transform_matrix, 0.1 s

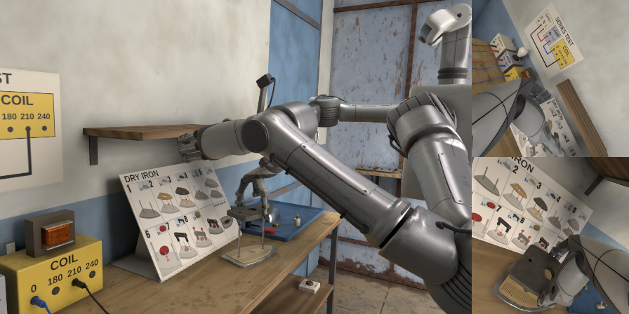R 500 238 152, 0 0 -100, 99 -11 0, 82, tips 11 4 135, 26 103 136, 7 102 136, -11 47 60. L 413 515 390, 81 -59 -8, -54 -78 31, 104, tips 9 10 133, 25 -112 135, 6 -113 135, -11 -113 131. Base. Camera -141 1058 448, 65 -75 -13, -75 -66 3
right matrix: 0.113 0.994 0.000 0.500 0.994 -0.113 0.001 0.238 0.001 0.000 -1.000 0.152; gripper: 0.082; thumb: 0.011 0.004 0.135; index: 0.026 0.103 0.136; middle: 0.007 0.102 0.136; ring: -0.011 0.047 0.060
left matrix: 0.240 -0.540 0.806 0.413 0.208 -0.783 -0.586 0.515 0.948 0.308 -0.076 0.390; gripper: 0.104; thumb: 0.009 0.010 0.133; index: 0.025 -0.112 0.135; middle: 0.006 -0.113 0.135; ring: -0.011 -0.113 0.131
base: 0.000 0.000 0.000

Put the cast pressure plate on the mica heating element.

right matrix: 0.118 0.993 -0.012 0.500 0.993 -0.118 0.007 0.238 0.005 -0.013 -1.000 0.150; gripper: 0.067; thumb: 0.019 0.070 0.114; index: 0.023 0.068 0.134; middle: 0.006 0.068 0.129; ring: -0.011 0.046 0.060
left matrix: 0.238 -0.541 0.807 0.413 0.207 -0.783 -0.586 0.514 0.949 0.307 -0.075 0.391
